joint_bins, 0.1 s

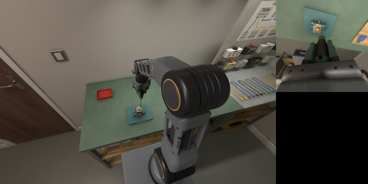R joints -1 7 113 0 60 -22, 444 9 231, 0 0 -100, 39 -92 0, 31. Torso joints 567. Base. Head -15 47. Camera 16 146 715, 66 -18 -73, -26 -97 0

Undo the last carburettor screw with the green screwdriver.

128 129 126 128 130 83 63 128 128 128 128 128 128
